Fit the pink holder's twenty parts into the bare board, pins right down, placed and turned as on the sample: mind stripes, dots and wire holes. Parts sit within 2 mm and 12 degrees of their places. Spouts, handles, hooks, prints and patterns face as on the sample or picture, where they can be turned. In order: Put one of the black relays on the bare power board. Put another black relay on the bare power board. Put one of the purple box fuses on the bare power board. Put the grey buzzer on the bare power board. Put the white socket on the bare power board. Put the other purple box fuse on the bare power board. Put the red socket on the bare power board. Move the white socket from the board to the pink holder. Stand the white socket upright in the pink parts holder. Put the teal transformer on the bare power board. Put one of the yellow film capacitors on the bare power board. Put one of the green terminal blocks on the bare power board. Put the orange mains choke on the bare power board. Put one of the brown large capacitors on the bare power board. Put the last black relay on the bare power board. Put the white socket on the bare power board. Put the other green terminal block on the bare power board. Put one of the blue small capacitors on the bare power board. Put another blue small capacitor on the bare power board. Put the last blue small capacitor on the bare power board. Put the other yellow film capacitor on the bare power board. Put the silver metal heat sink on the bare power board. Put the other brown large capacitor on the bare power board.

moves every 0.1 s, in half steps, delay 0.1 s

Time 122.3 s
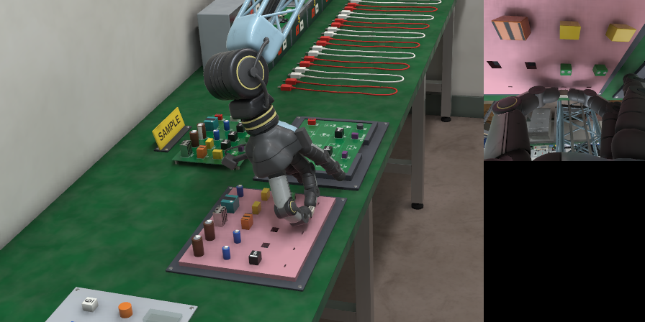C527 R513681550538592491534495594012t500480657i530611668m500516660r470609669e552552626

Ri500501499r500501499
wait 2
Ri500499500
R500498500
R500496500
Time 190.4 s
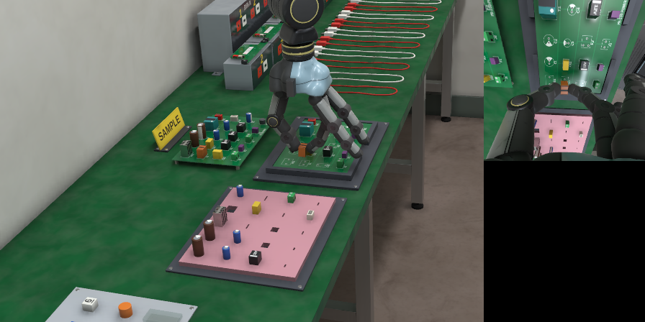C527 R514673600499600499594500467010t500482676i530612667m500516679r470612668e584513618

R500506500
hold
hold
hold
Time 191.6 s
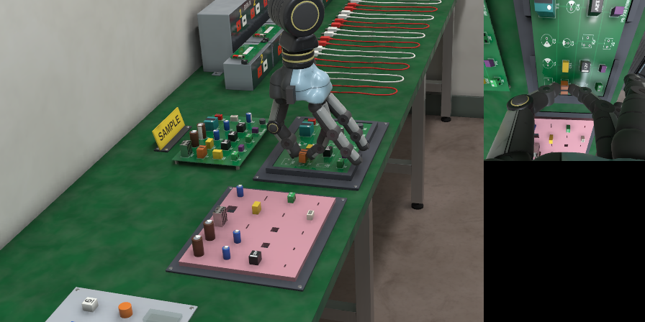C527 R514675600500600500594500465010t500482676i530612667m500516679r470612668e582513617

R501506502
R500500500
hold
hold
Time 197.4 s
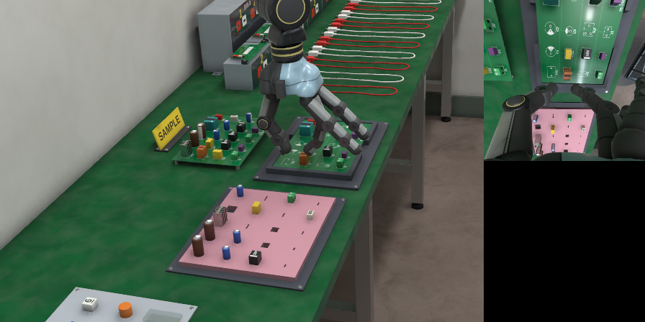C527 R508669592503600498594496465024t500475676i530624657m500522678r470623659e580513615

R438486415
R435494412
R435498412r500503497
R435500412500500500500
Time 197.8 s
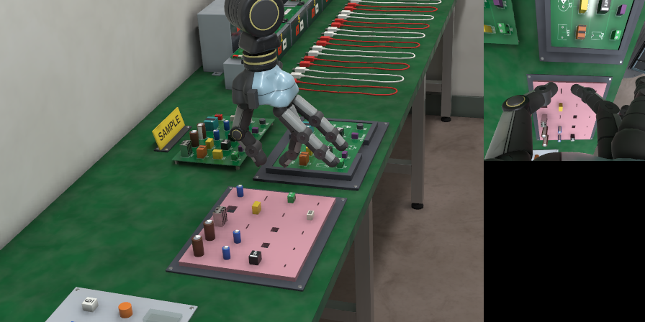C527 R495667574504600498594496465024t500475676i530624657m500522678r470623659e569516608

R435500412
R435500410
R435500412
R438500413500502500500
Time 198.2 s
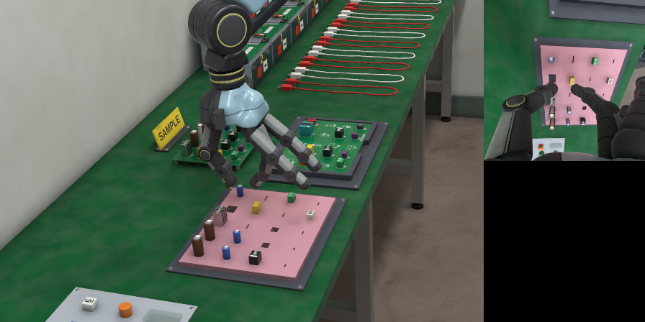C527 R482667555505600498594495465024t500475676i530624657m500522678r470622659e556522599

R440500419
R450502430
R462504447
R477508468
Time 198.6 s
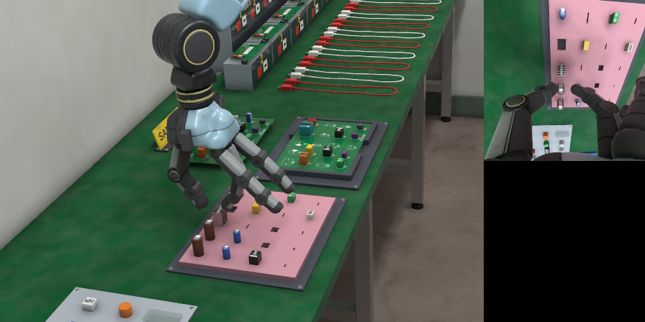C527 R472667542505600498593494464024t500475676i530624657m500522678r470622659e548526592

R489508485
R496508495
R500506500498500501500
hold
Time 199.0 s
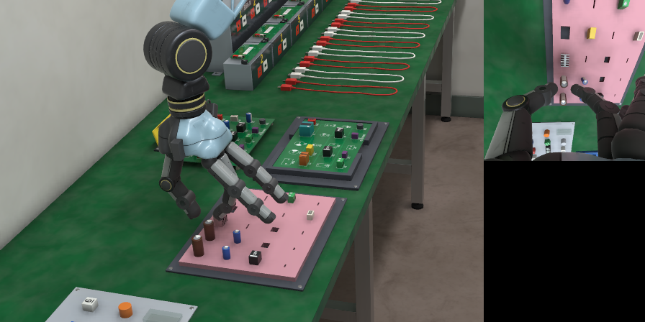C527 R469669538505600498593495464024t500475676i530624657m500522678r470622659e544529589

R501500502
hold
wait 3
R500502500
R500504500
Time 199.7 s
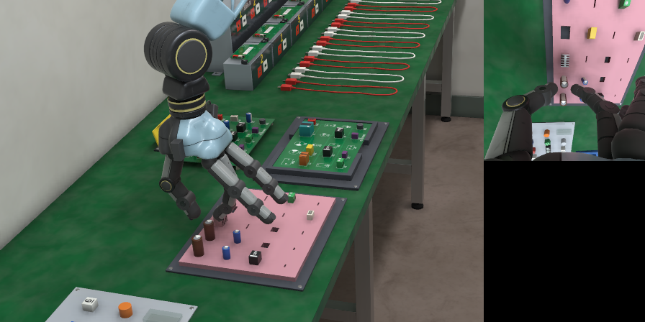C527 R469669539505600497593494464024t500475676i530624657m500522678r470622659e544530589

R502512499
R502518499500498500500
R500524500
R500524500
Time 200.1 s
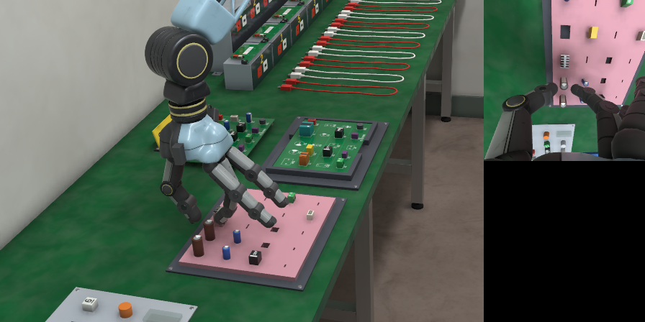C527 R470672539505600498594494465024t500475676i530624657m500522678r470622659e543531589

R500524500
R500522500
R500516500
hold
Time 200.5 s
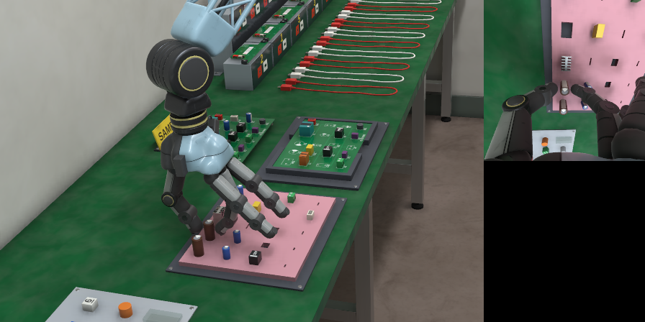C527 R469677538505600497594494465024t500475676i530624657m500522678r470622659e541534589

hold
R500500500
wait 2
Rt500502500m500498500r500502498
Rt500505500m500495500
Rt500505500
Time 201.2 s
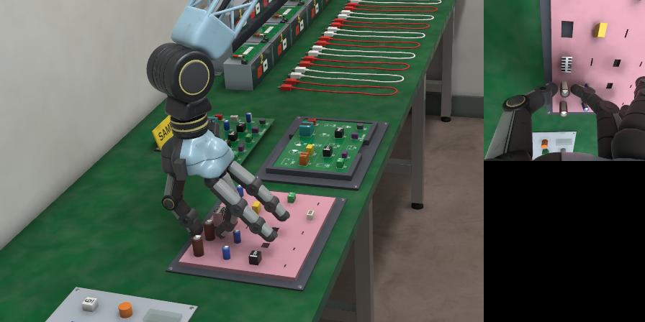C527 R469677538505600498594494465020t500477676i530624657m500521678r470622660e541534589

Rt500505500m500495500
Rt500505500m500495500
Rt500503499i500499501m500496499r500502498
Ri500496504m500496498r500499500
Ri500494505r500498502
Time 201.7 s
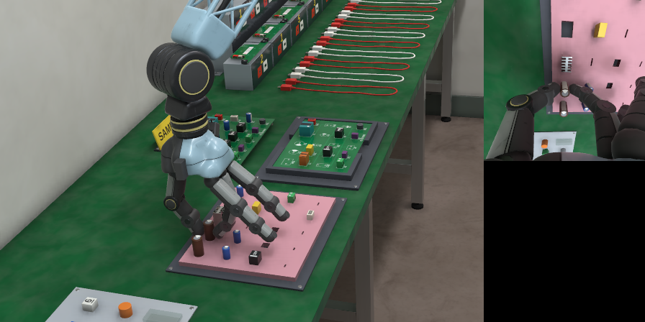C527 R469677538505600498594494465014t500480676i530624657m500518679r470621661e541534589

Ri500492506r500498501
Ri500492506
Ri500494505r500501499
hold
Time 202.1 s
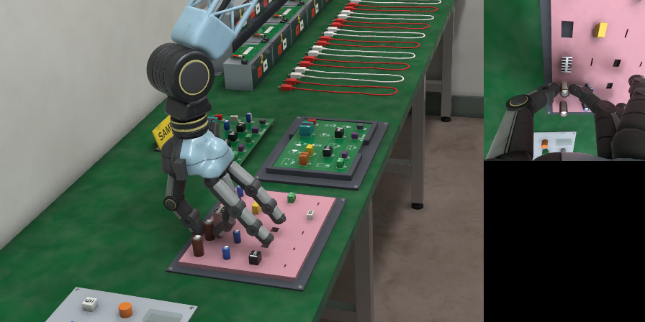C527 R469677538505600498594494465015t500480676i530615664m500518678r470613666e541534589

R501496502i500496503r500504497
R501490502i500498501r500503497
R500476500
R502464499500502500500
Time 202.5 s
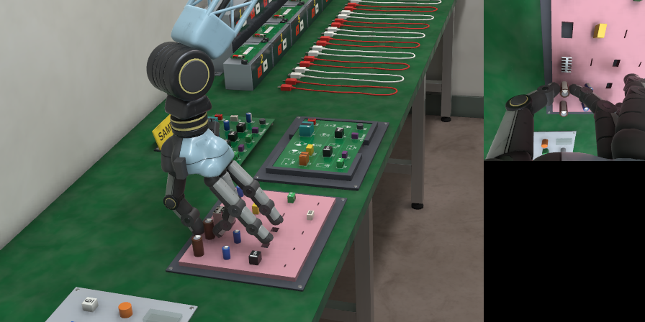C527 R469676539505600497594494465015t500480676i530611668m500518678r470613666e542533589

R504456505500506500500
R509458514500514500500
R514466531500532500500
R524476547500550500500
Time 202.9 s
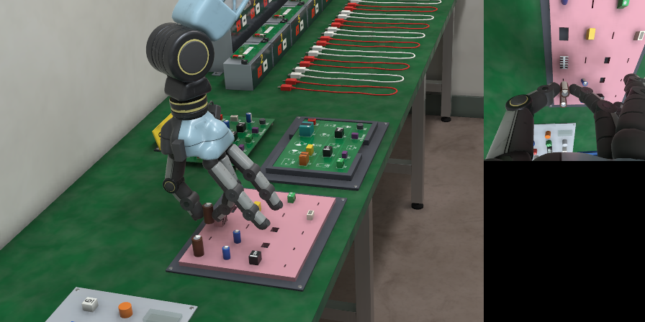C527 R471668540505600497591495458015t500480676i530611667m500518678r470611668e547526590

R531486561500564500500
R538494570499572498500
R540498571499576498500
R539500574500578500500
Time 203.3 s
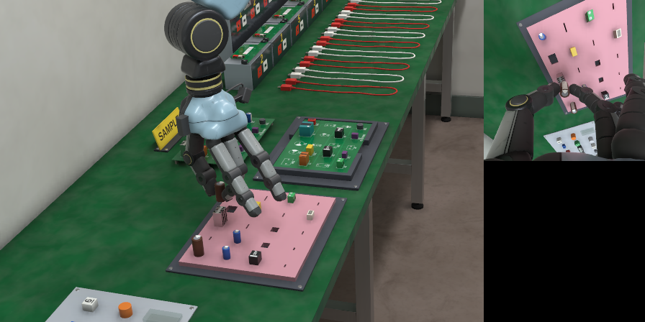C527 R477665553503600495561494421015t500480676i530611667m500518678r470611668e556518591

R539500574500576500500
R538500572500576500500
R538500572499576498500
R538498572501576497500
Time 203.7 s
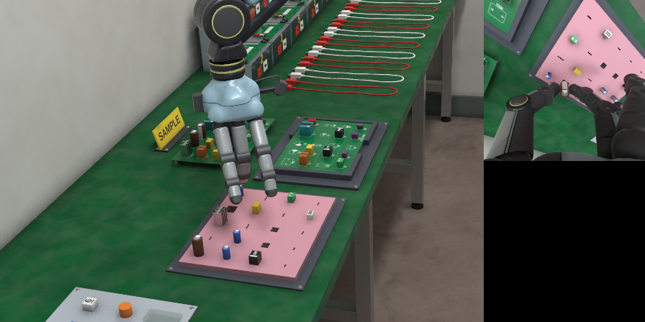C527 R485665568500600494509494401015t500480676i530611667m500518678r470611668e563511591

R539498574502576499500
R538498572500576500500
R540500571500576500500
R540500571500576500500
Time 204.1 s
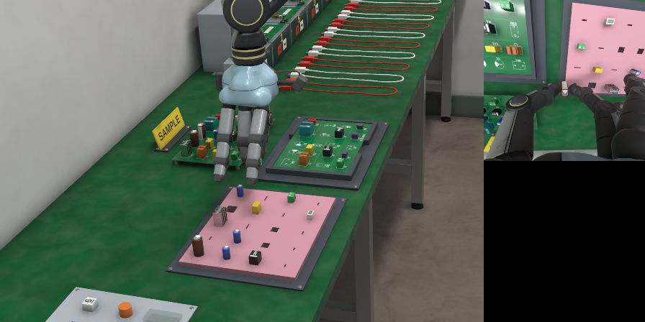C527 R493665584497600494455494411015t500480676i530611667m500518678r470611668e570506590

R538500572502576499500
R538498572502578499500
R538500572500578500500
R538498570500576500500
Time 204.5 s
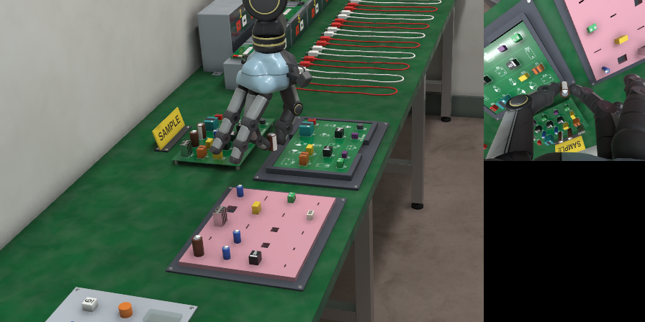C527 R501665599495600497414494450015t500480676i530611667m500518678r470611668e574503589

R538500572502576499500
R538502570502576499500
R536506566500572500500
R533512561501564502500
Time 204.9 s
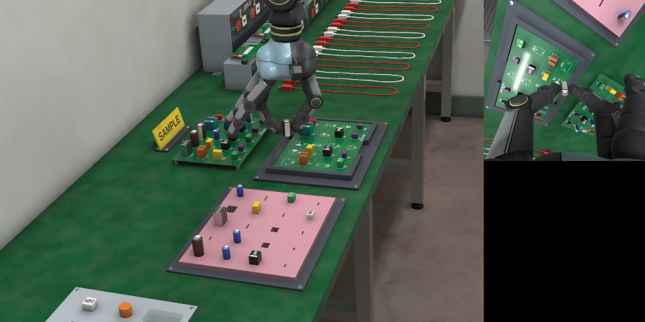C527 R509665614494600500400494503015t500480676i530611667m500518678r470611668e575502588

R524524547502548499500
R516530529502532499500
R507532515502516499500
R504528505
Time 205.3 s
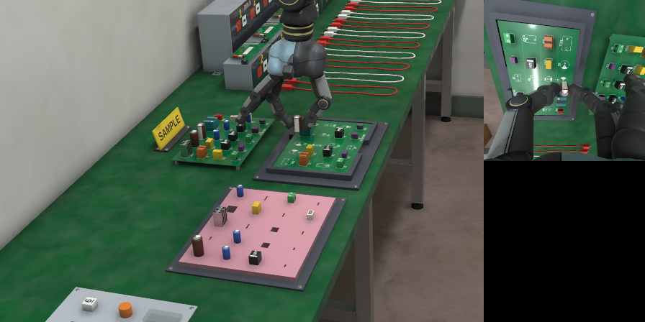C527 R513671623494600502406494535015t500480676i530611667m500518678r470611668e571505590

R500520500
R499512498
hold
R500500500
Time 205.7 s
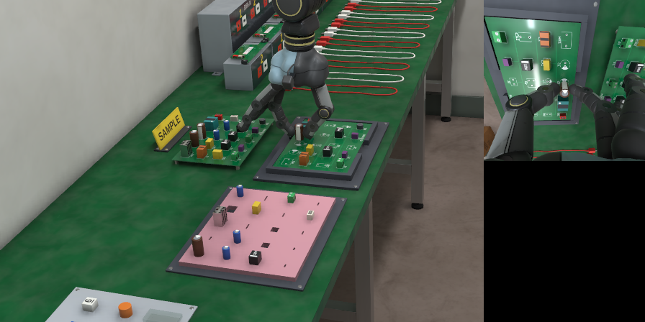C527 R513674623494600502407494535015t500480676i530611667m500518678r470611668e569506590

R500500500
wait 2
R500500500498502501500
R498502501
R499504503498500501500
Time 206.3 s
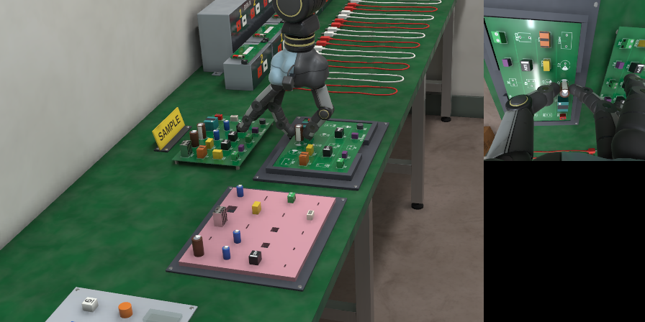C527 R513675623494600502407494536015t500480676i530611667m500518678r470611668e569507591

R498504501
R500504500
R500506500
R500506500
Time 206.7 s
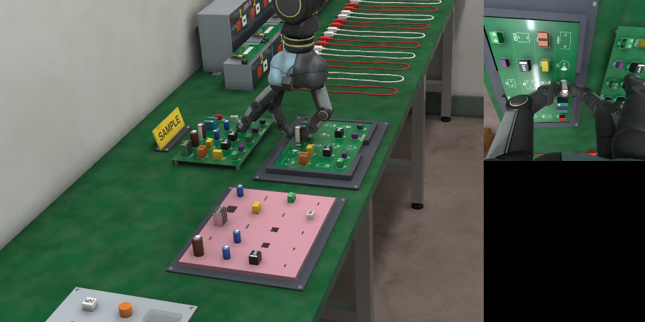C527 R513675623494600501407494535015t500480676i530611667m500518678r470611668e569507592

R501506502
hold
R500502500
hold
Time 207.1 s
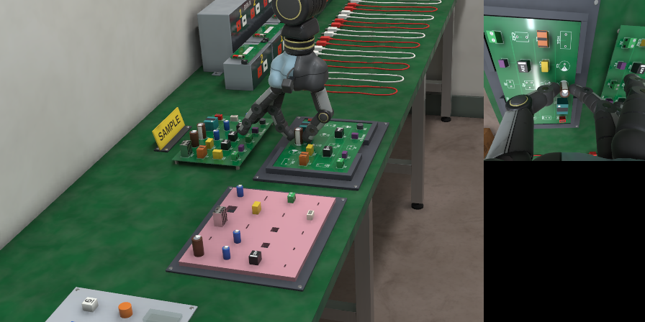C527 R513676623494600501407494535015t500480676i530611667m500518678r470611668e569508592

hold
Rt500501499m500498499r500503498
Rt500499500m500499500r500501500
Rm500501500
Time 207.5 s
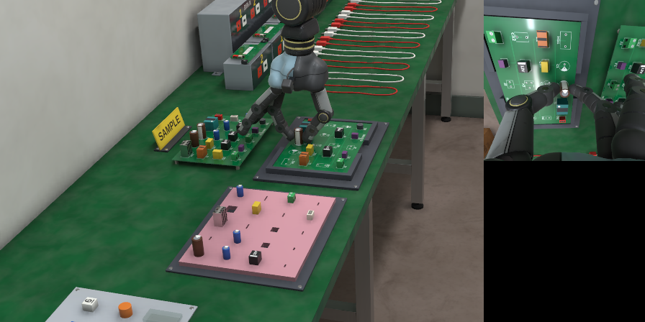C527 R513677623494600501407494535015t500480676i530611667m500518678r470611668e569508592

Rt500499500
Rt500499500m500502500r500498501
Rt500498500r500497502
Rt500498500m500502500r500497502
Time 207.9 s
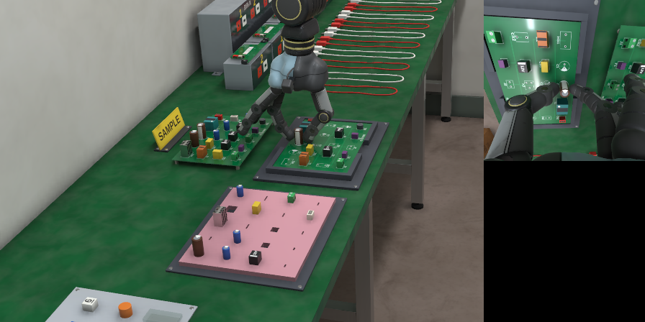C527 R513677623494600501407494535018t500478676i530611667m500520678r470610669e569508592

Rt500498500i500505496r500505496
Ri500509493r500512491
Ri500510492r500513490
Ri500508494r500510492
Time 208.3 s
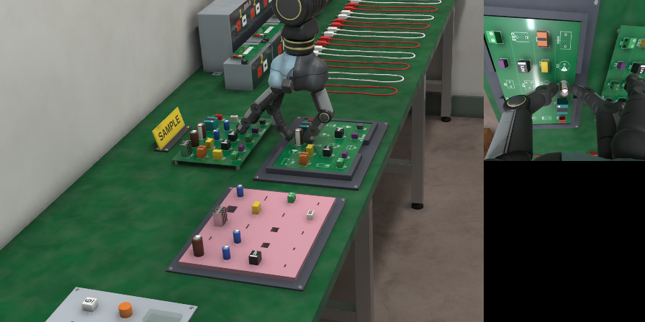C527 R513677623494600501407494535021t500476676i530617663m500521678r470616664e569508592

Ri500505496r500506495
R500494500i500503498
R499484496
R497474484i500501499
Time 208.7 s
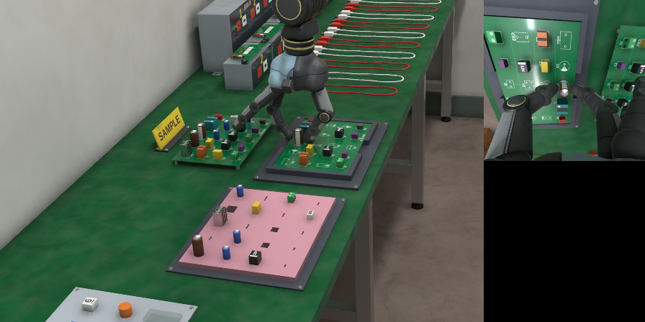C527 R513676623494600501407494535022t500476676i530625657m500521678r470624657e569507592

R493466465
R487464441
R479468416i500503497
R475478399
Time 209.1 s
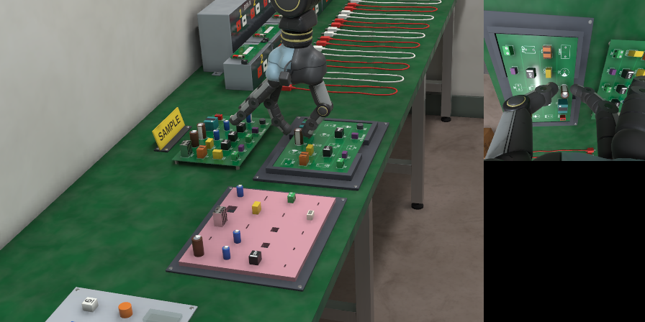C527 R511669614494600501407494536022t500476676i530621660m500521678r470624657e572502582

R474490389499500498500
R472496389
R472500389
R474500389
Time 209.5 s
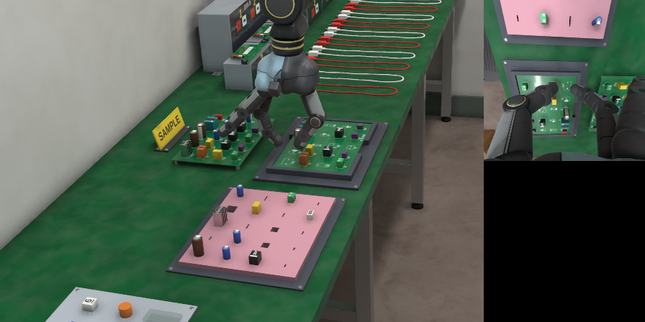C527 R505667591495600502407494536022t500476676i530622659m500521678r470624657e569500569

R476500388
R473500387
R473500387
R474500389
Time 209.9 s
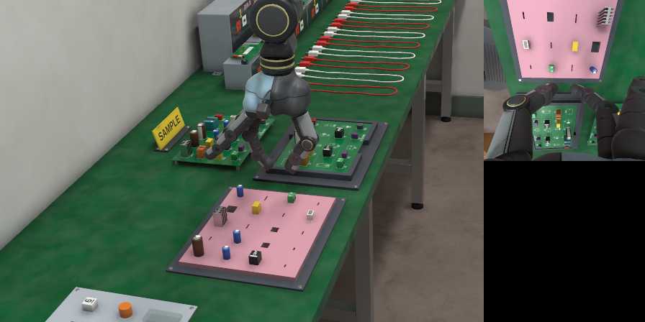C527 R500667567495600502407495536022t500476676i530622659m500521678r470624657e566501555

R474500389
R472500389
R472500389
R473500391
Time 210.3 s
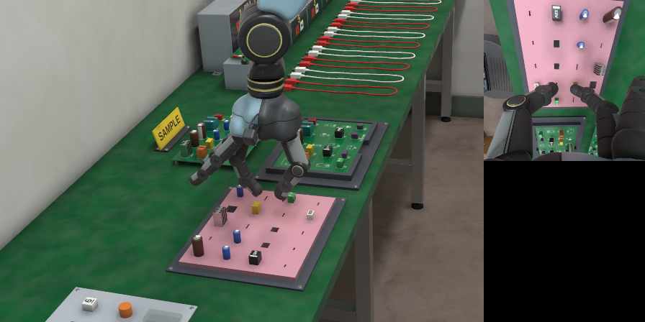C527 R494667544495600502407495536022t500476676i530622659m500521678r470624657e564503542

R475502392
R478508406
R483516428
R489522453
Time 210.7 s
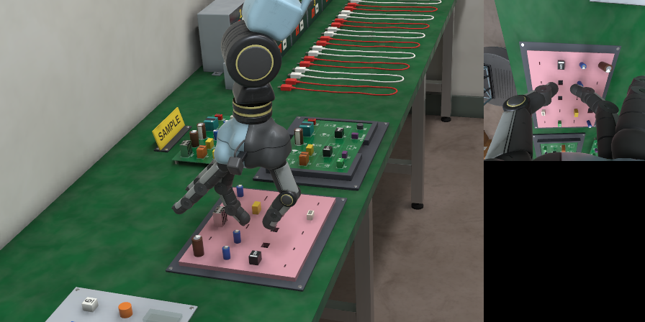C527 R490668525495600502407495536022t500476676i530622659m500521678r470624657e562505533

R494524477e486516477
R499520492e489512487
R500512500
R499504503
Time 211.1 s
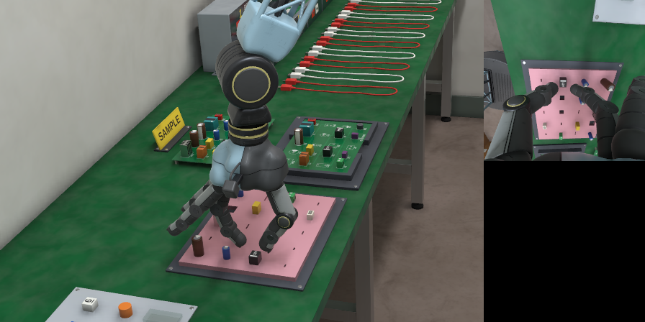C527 R489673518495600501407495535022t500476676i530622659m500521678r470624657e559509527

R501502502
hold
hold
hold
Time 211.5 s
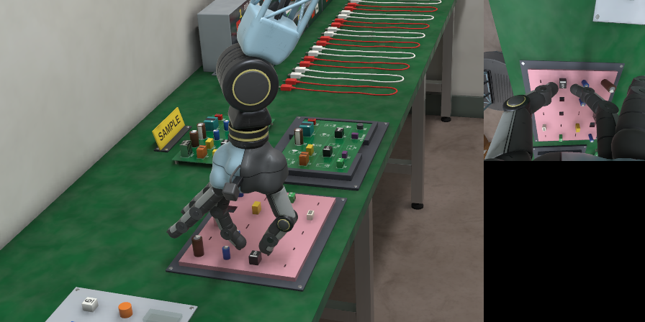C527 R489673518495600501407495535022t500476676i530622659m500521678r470624657e559510527

hold
R500502500
R502504499
R502510499
R502514499
R503518501
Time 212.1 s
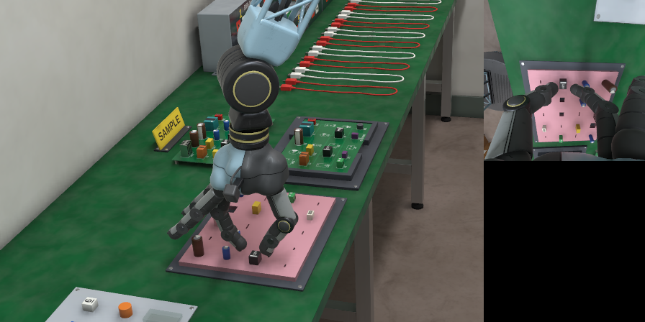C527 R489674518495600501407495535022t500476676i530622659m500521678r470624657e558510527

R503516501
R500512500
R500506500
R500502500
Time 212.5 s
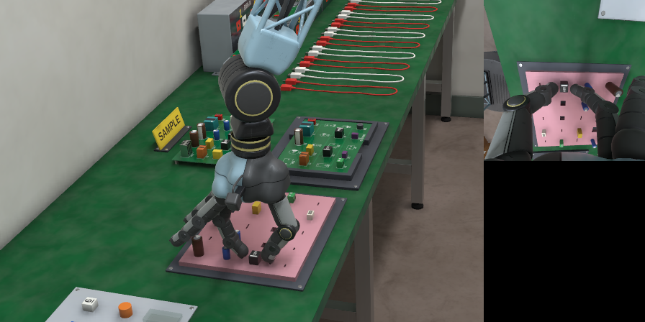C527 R489678518495600501407495535022t500476676i530622659m500521678r470624657e556512527

hold
hold
Rt500504500i500503498m500496500
Rt500506500m500495500
Rm500495500
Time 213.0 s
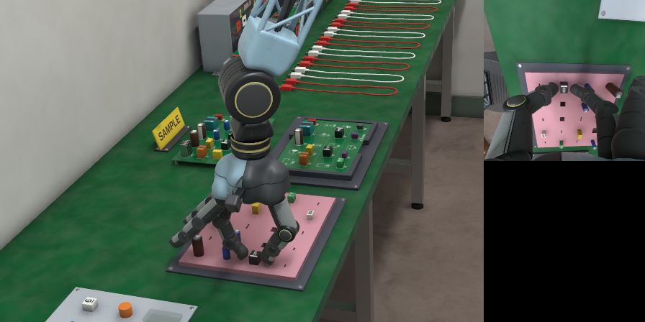C527 R489678518495600501407495536019t500478676i530623658m500520678r470624657e556512527

Rt500506500m500495500
Rt500501499m500498499
Rt500503499i500497503m500495498r500498501
Rt500503498i500493506r500496504
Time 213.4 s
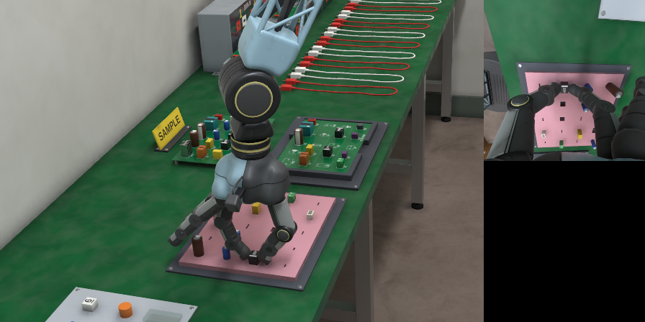C527 R489678518495600501407495535012t500481677i530624657m500517679r470624657e556512527

Rt500504499i500493506m500494498r500494505
Ri500494505r500492506
Ri500494504
Rr500494504
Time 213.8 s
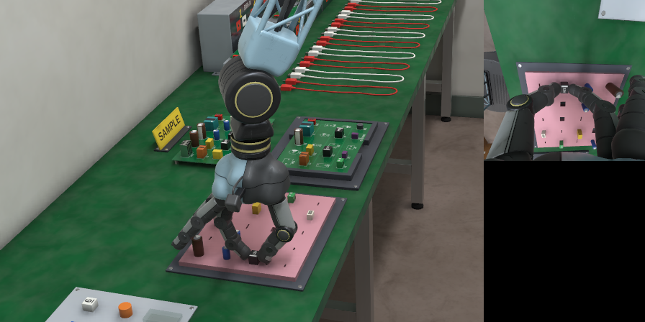C527 R489678518495600501407495535012t500482676i530617663m500517678r470616664e556512527

R500498500i500496503r500496503
R500494500i500497502
R500484500
R501472502
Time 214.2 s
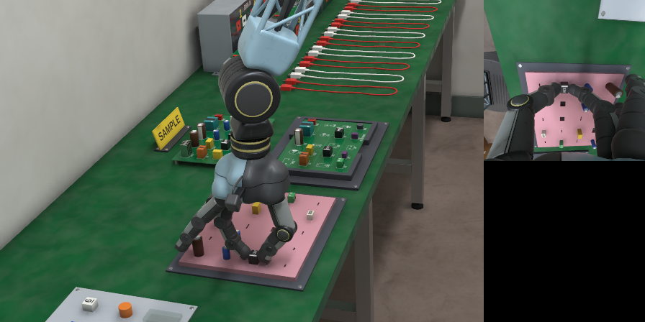C527 R489677518495600501407495535012t500482676i530612667m500517678r470612667e556512527

R502462506
R506456513
R512460530
R522470554
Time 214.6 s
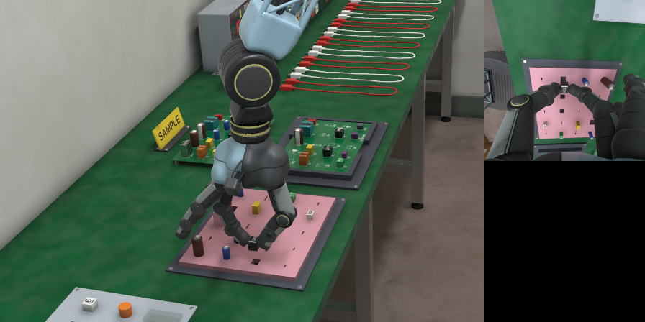C527 R490669520495600501407494535012t500482676i530610668m500517678r470611667e562506530

R531482576
R541492592
R544496601
R545500605502500499500
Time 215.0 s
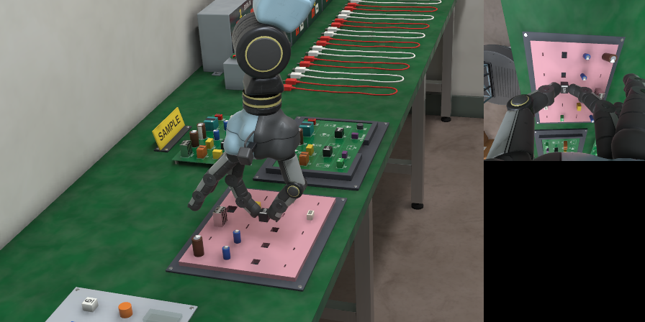C527 R495666534494600501407494535012t500482676i530610668m500517678r470611667e566502537

R543500604
R544500603
R543500604
R544500603
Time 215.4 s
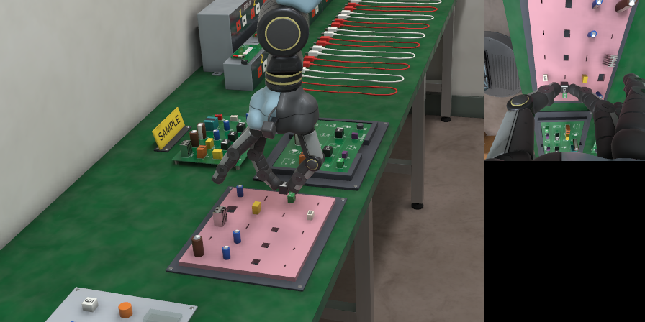C527 R505666558494600502407494535012t500482676i530610668m500517678r470611667e571498553

R544500603
R543498606
R545500605
R544500603
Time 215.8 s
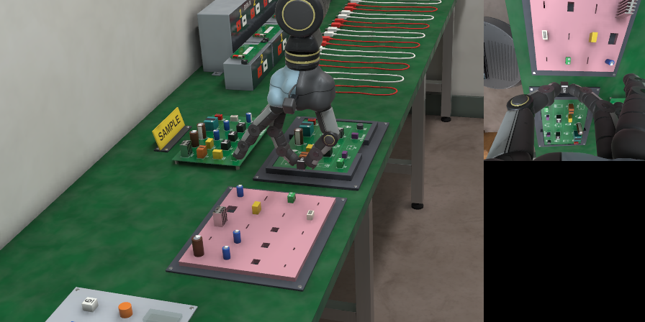C527 R514666580494600502407494535012t500482676i530610668m500517678r470611667e575496565

R544500603
R544500603
R541504600
R539512593
